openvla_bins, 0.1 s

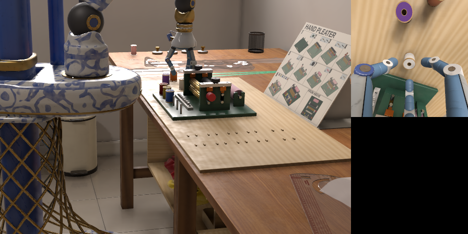R 29 -167 2151, -2 96 29, 99 -1 10, 52, tips 0 -34 147, 29 17 147, -29 17 146. Base. Camera 1338, 2 -96 -29

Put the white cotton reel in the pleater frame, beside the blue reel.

128 134 130 128 128 128 76 128 129 128 127 128 128 129 128 128 128 128 128
